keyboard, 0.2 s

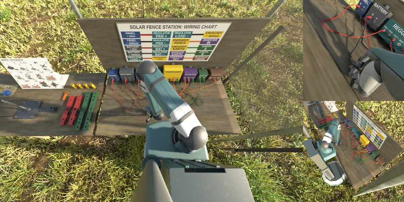R -37 897 311, -13 99 -6, -43 0 90, 0, tips 12 44 103, 20 45 106, 6 45 63. Base. Head 0 64. Camera 896, 0 90 44, 100 0 0

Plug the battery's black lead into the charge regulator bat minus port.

> a18 r1 s8 q3
